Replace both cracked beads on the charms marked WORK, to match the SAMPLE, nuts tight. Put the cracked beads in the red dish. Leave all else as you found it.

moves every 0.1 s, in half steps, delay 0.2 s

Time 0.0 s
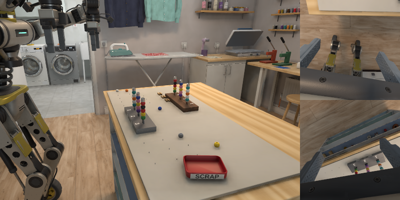C520 R418520435500600500491500600110e364467388 L430527521500600500509500400110e396483583

hold
B500500497
B500500490
B500500480
R500500498 L500500498 B500500470
B500500460
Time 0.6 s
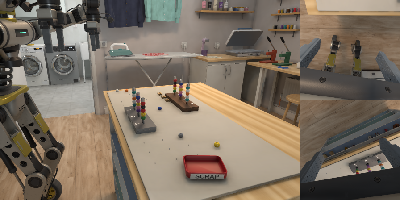C520 R417520434500600500492500600110e362467388 L431527519500600500508500400110e397483582

B500500451
L500500498 B500500443
R498500499 B500500437
B500500431
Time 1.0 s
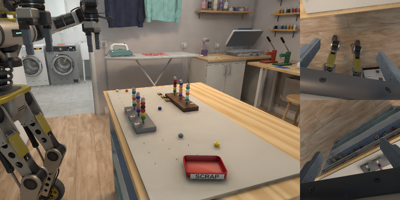C520 R408520422500600500505500600110e349467384 L432527504500600500495500400110e405483573

B500500426
B500500422
L500500498 B500500419
B500500418
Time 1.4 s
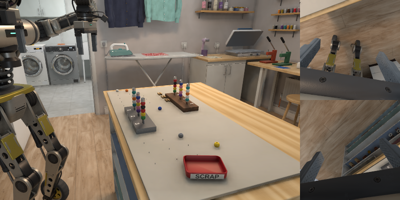C520 R389520406500600500526500597110e325467380 L430527481500600500474500403110e418483554

B500500419
B500500420
R500500500 B500500423
B500500427
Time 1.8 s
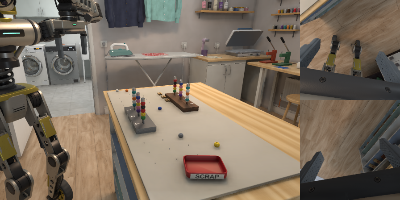C520 R364520392500600500549500587110e296467383 L422527455500600500451500413110e428483529

B500500433
B500500439
L502500501 B500500446
B500500454
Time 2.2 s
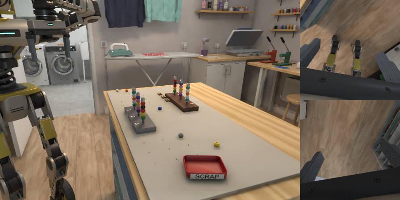C520 R340520386500600500566500575110e270467392 L410527435500600500434500425110e432483506

R502500500 B500500464
B500500474
R502500501 L500500502 B500500483
R502500501
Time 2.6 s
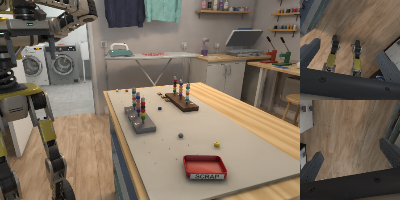C520 R325520384500600500575500566110e256467400 L401527424500600500425500434110e431483490

L502500501 B505500499
B514500501
B525500501
B535500501
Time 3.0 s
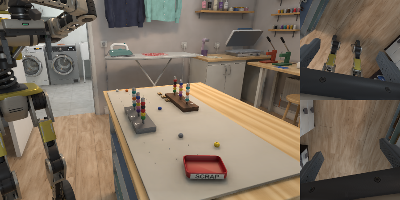C520 R324520384500600500576500565110e253467402 L401527422500600500424500435110e432483487

B544500500
B551500500
B557500501
B563500501
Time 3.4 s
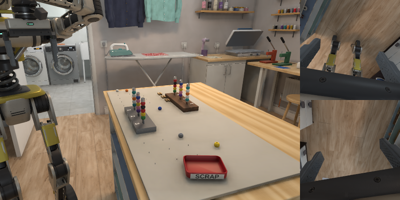C520 R334520372500600500576500565110e263467391 L411527410500600500424500435110e441483477

B567500501
B569500501
B569500502
B567500501
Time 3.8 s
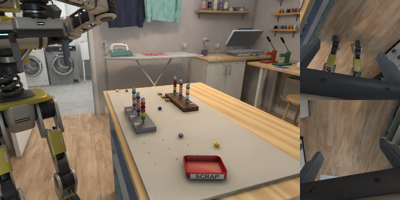C520 R353520351500600500576500565110e280467371 L429527389500600500424500435110e458483457

B565500501
B561500501
B555500501
B548500501
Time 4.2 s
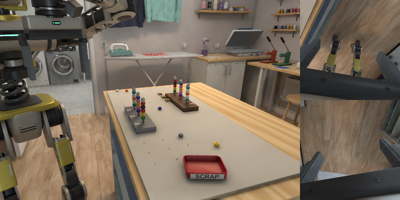C520 R372520329500600500576500565110e299467348 L448527368500600500424500435110e477483435

B541500501
B532500501
B522500500
B511500500
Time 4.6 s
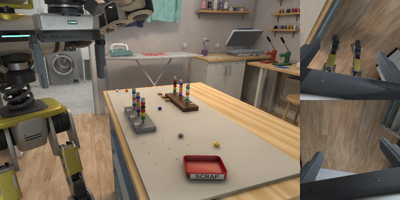C520 R385520313500600500576500565110e314467332 L462527353500600500424500435110e491483419

B503500502
B500500508
B500500517
B500500527
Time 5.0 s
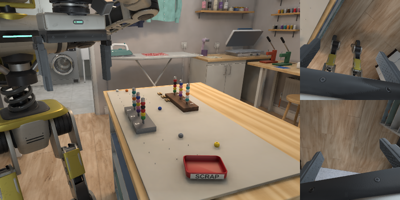C520 R388520310500600500575500566110e318467327 L465527350500600500425500434110e495483415

R504500499 B500500536
B500500545
L500500502 B500500552
B501500559
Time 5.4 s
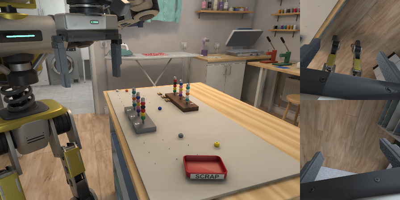C520 R399520311500600500569500572110e325467323 L471527358500600500431500428110e495483423

B501500565
B500500571
L500500502 B500500575
R500500502 B500500579
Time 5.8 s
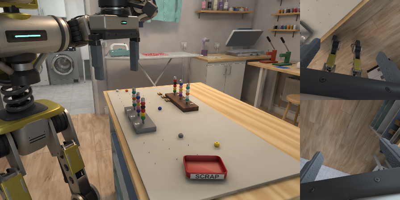C520 R420520315500600500555500584110e345467314 L482527374500600500445500416110e495483442

B500500581
L502500500 B500500583
B500500583
B500500582
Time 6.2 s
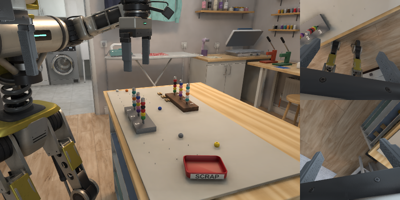C520 R445520327500600500534500594110e372467307 L492527399500600500466500406110e488483467

B500500580
B500500577
B500500573
B500500568
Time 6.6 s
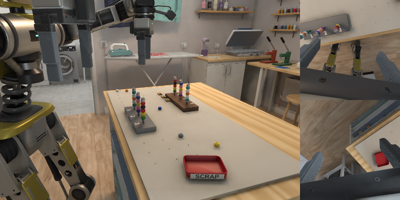C520 R468520344500600500510500600110e402467308 L496527426500600500490500400110e475484491

B500500563
B500500556
B500500548
L500500498 B500500540
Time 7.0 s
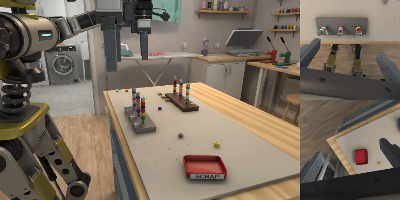C520 R482520362500600500490500599110e426467314 L494527447500600500510500401110e460484508

R500500498 B500500532
B500500523
R500500498 B500500514
R500500498 L501500498
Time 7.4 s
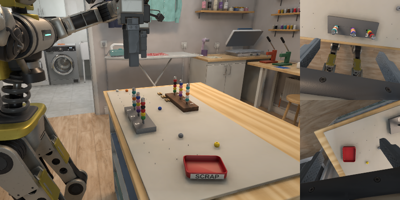C520 R489520373500600500479500598110e440467320 L491527459500600500521500402110e449484517

hold
R500500498 L500500498
hold
hold
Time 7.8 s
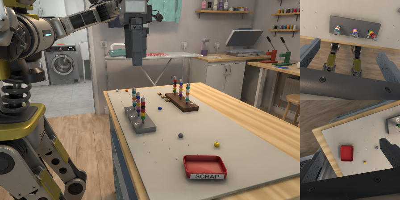C520 R490520375500600500477500597110e442467321 L490527461500600500523500403110e447483518

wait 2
R499500496500502500500
R500500492500506500500
R499498488500510498500
R500498482500514498500e485500491
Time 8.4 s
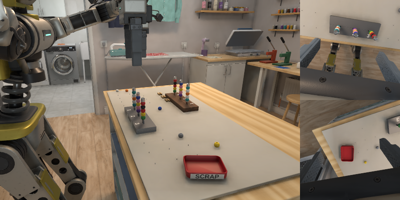C520 R489520374500600500478500598110e442467320 L490527461500600500523500403110e447483518

R499498478500518498500e481500490
R498498474501520498500e479502489
R495498470502524500500e476506485
R494500467502528500500e475508483
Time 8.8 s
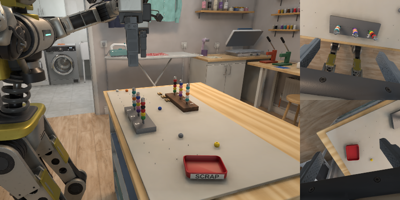C520 R489520370502600500490500599110e439467319 L490527461500600500523500403110e447483518

R493502465501530498500e473510482
R491502465501532498500e470512481
R489504466504534499500e470518481
R489506464506536501500e470520481
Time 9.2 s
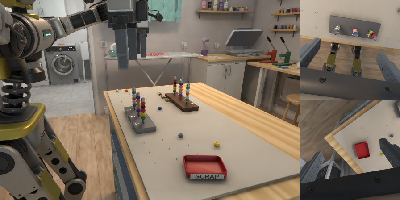C520 R488520363503600501511498599110e433469315 L490527461500600500523500403110e447483518

R487510466506538501500e470524481
R486512468507540502500e472526480
R487516472509540502500e475530481
R488518476509538504500e477534481
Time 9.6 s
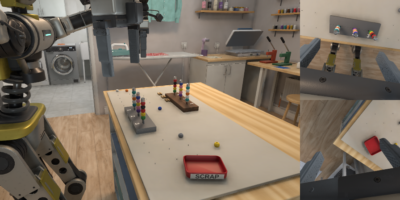C520 R486521356504600505537494593110e427474310 L490527461500600500523500403110e447483518

R485522481509538504500e481540482
R486524487510538506500e484540483
R488526495510536508500e488540484
R490526500510534508500e495544487
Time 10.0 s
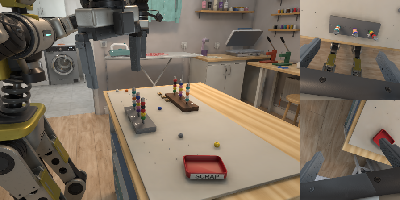C520 R483525351503599511563489577110e422482306 L490527461500600500523500403110e447484518

R491526506510534508500e497544488
R493526512511532510500e506544492
R494526518509530510500e513544495
R496524524507526511500e516538496
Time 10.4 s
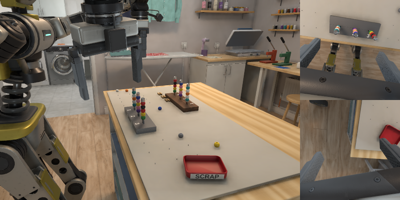C520 R481531351502598519581488557110e420491303 L490527461500600500523500403110e447483518

R497522528505524511500e520536497
R499520529504524509500e525532500
R499516531502522508500e525526502
R499512531500520508500e528520503
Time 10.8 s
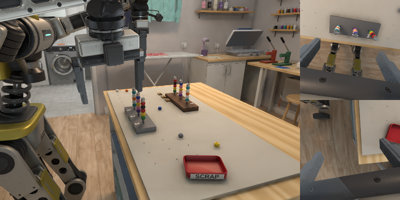C520 R480536357498597524592492540110e423499302 L490527461500600500523500403110e447484518

R499512531498518509500
R501508529496518507500
R501506529493518506500
R500504527493516506500e533506510
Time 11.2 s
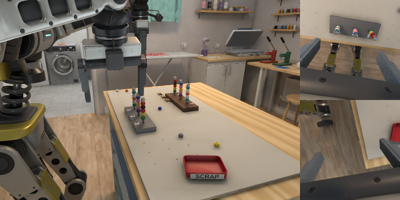C520 R480539363496597523597498525110e429504303 L490527461500600500523500403110e447484518

R499502523493516504500e525490508 Le500496500
R500502518490516502500e523484509 Le500498500
R502500516490516500500e525486510 Le500500498
R502498516488516501500e524484513
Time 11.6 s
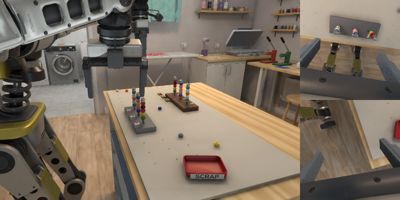C520 R480540368495598519599503514110e436505305 L490527461500600500523500403110e447483518

R501496512488514501500e521486509
R499498506489514499500e515486509
R501498504489512499500
R503496503491512498500e512486507
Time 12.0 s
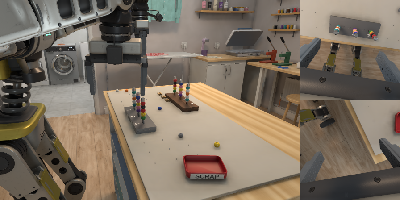C520 R480539371496599511600504502110e441502308 L490527461500600500523500403110e447483518

R502496501491510498500
R500496500491510498500e507486504
R500498500493508498500
R502498500495506497500e503488503
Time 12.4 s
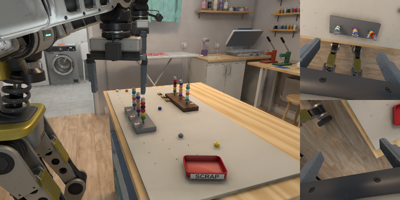C520 R480539371498600504600502493110e444499309 L490527461500600500523500403110e447483518

R502498500496506499500
hold
hold
hold
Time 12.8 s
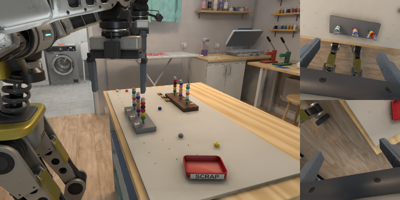C520 R481538371500600500599500488110e445497310 L490527461500600500523500403110e447483518

R500504525500512498460 L491508521500498500460
R501508553500524498460e538472528 L482516546500496500460
R500512582498536500460 L475526572500494500460
R502514598500542500460 L467530584500494500460
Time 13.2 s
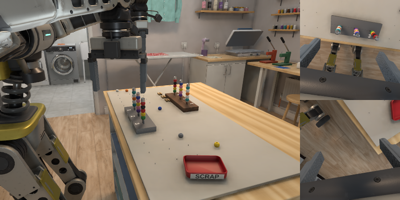C520 R481539375500600500598500482095e446496311 L489528463500600500524500403095e447483519

R502518607500546500460 L464532589500494500460
R502518607502548500500 L465532591500494502500
R502518609502548500500e566468591 L463534592500494502500
R502516609502548500500e557468599 L463534592500494500500
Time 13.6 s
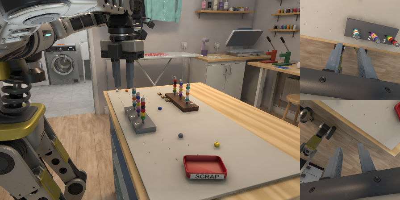C520 R481542396500600499588499453030e461488324 L482535481501600500528500404030e437488534

R502516609500548500500e551472605 L463534592500492500500
R502516607500548500500 L465532593500492502500
R502518607502548500500 L465532591500494502500
R502518607502546500500 L465534591500494500500
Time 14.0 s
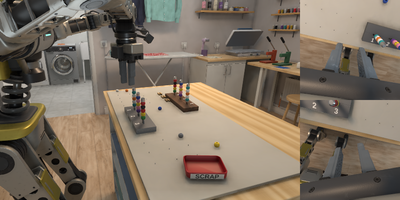C520 R481546419500600499566499425030e474481345 L474542501500600500533500406030e422494547

R502516609501546498500 L464532587500494500500
R502516609501548498500 L469528582502494500500
R504516608502548500500 L477522563502496500500
R504518606502548500500 L484516543500496502500
